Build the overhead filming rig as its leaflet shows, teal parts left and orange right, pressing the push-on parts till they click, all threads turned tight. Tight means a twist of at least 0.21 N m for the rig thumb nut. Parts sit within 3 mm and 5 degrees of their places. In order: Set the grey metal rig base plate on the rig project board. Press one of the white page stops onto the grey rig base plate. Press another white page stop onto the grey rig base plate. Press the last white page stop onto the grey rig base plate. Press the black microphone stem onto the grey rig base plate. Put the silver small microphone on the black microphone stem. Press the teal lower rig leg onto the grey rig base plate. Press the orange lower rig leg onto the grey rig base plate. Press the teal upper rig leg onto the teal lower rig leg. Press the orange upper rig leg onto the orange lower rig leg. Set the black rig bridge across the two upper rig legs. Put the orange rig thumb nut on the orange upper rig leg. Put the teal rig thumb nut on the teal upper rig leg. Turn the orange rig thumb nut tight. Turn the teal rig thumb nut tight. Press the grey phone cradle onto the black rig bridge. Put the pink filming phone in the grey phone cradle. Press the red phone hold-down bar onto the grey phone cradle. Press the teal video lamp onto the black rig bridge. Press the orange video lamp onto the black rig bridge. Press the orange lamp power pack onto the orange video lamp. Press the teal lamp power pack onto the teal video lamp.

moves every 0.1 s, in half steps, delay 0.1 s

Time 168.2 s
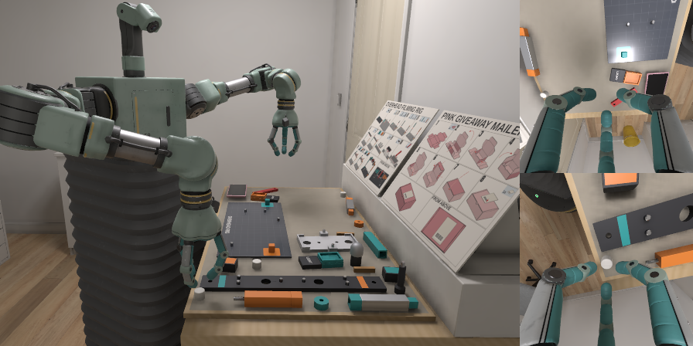C514 R472596415500600500571500430033t500476646i521512646m478512646e407515396 L523562567500600500411500455036t500526646i522487646m477487646e505499635

R499536501
R499536501
R497530500
R496522502
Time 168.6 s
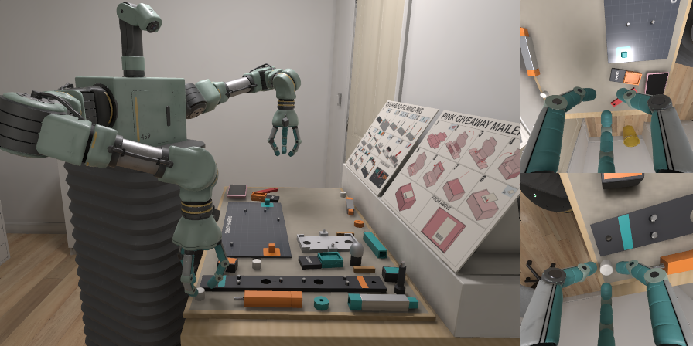C514 R472601415500600500571500430033t500476646i521512646m478512646e408519396 L523562567500600500411500455036t500526646i522487646m477487646e505499635

R497510500499500499500
hold
hold
hold
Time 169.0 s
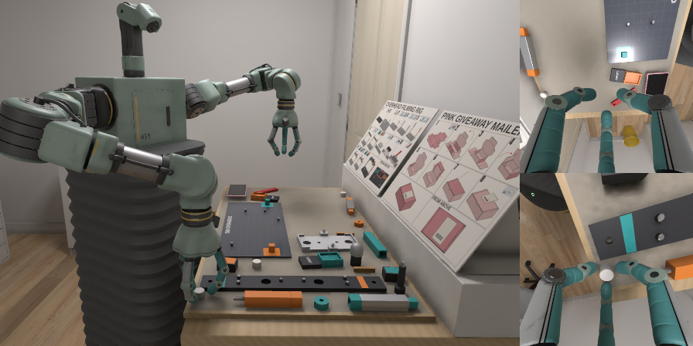C514 R472604415500600500571500430033t500476646i521512646m478512646e408520396 L523562567500600500411500455036t500526646i522487646m477487646e505499635

Rt500504500i496498500m504498500
hold
Rt500504500i496498500m504498500
Rt500504500i496498500m504498500
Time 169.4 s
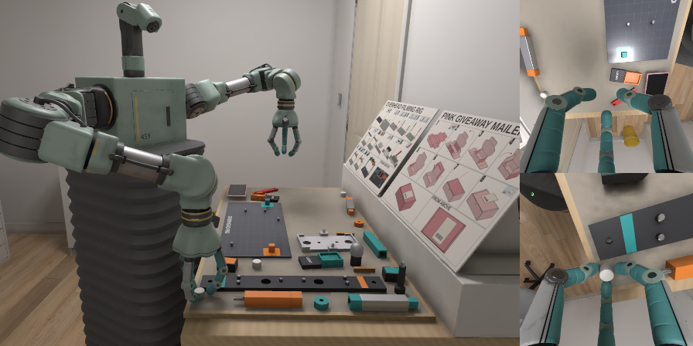C514 R472604415500600500571500430026t500479646i518511647m481511646e408520396 L523562567500600500411500455036t500526646i522487646m477487646e505499635

Rt500504500i496498500m504498500
Rt500504500i496498500m504497500
Rt500504500i496497500m504497500
Rt500501500i497498499m502498499
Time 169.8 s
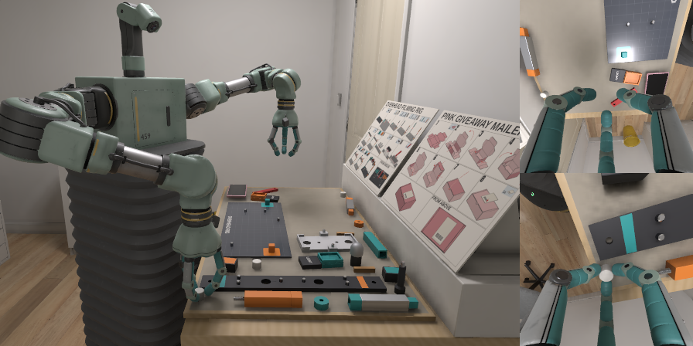C514 R472604415500600500571500430019t500483647i515509647m485509647e408520396 L523562567500600500411500455036t500526646i522487646m477487646e505499635

Rt500506497i491495495m509495495
Rt500511494i486491491m515492491
Rt500513493i484491490m516491490
Rt500512494i485491491m515492491
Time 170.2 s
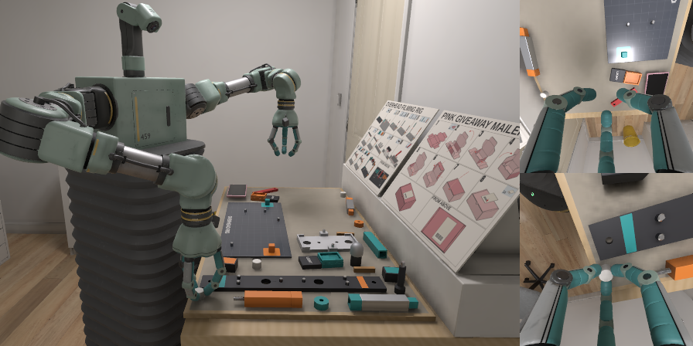C514 R472604415500600500571500430016t500484646i513508646m486508646e408520396 L523562567500600500411500455036t500526646i522487646m477487646e505499635

hold
hold
R497490500
R497482503500502500500
R501468517500508500500
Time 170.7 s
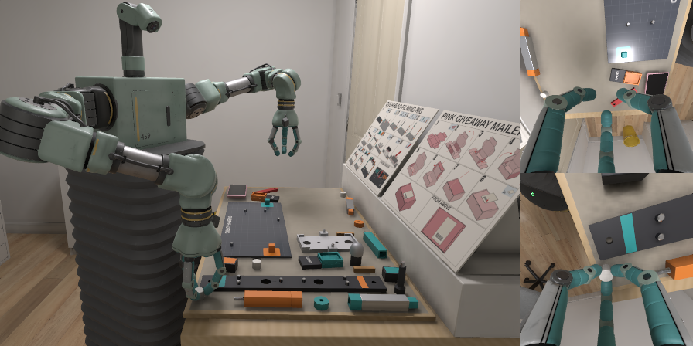C514 R472604415500600500571500430016t500484646i513508646m486508646e408520396 L523562567500600500411500455036t500526646i522487646m477487646e505499635

R504458537500516500500
R509456570500530500500
R513462601500544500500
R516468627500554500500
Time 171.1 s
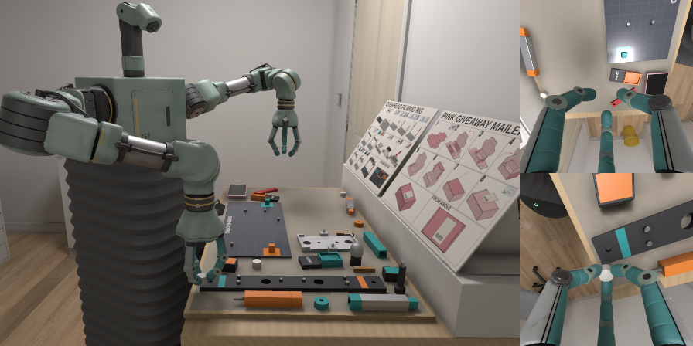C514 R473598422500600500563500423016t500484646i513508646m486508646e409518397 L523562567500600500411500455036t500526646i522487646m477487646e505499635

R518472639500560500500
R519476645500564500500
R519482648501566499500
R519486648501566499500
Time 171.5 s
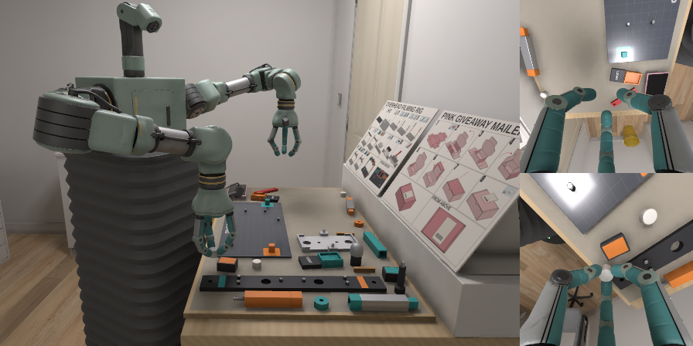C514 R476594445500600499534500406016t500484646i513508646m486508646e421518401 L523562567500600500411500455036t500526646i522487646m477487646e505499635

R517490649501566499500
R519494651500566500500
R519496651500566500500
R520498649501566499500
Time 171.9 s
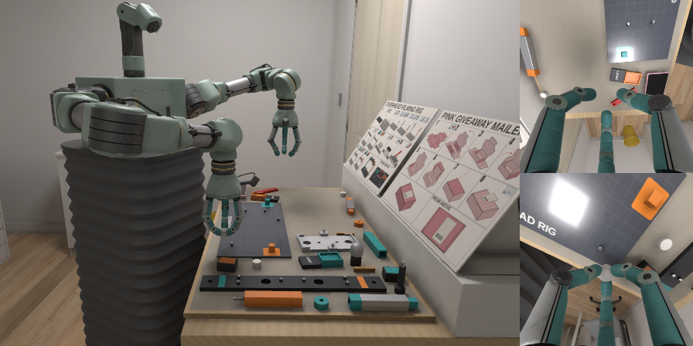C514 R480593469500600499498499400016t500484646i513508646m486508646e437522411 L523562567499600500411500455036t500526646i522487646m477487646e505499635

R519498648501568499500
R519498648501568499500
R517498649501566499500
R517498649501566499500e575538629
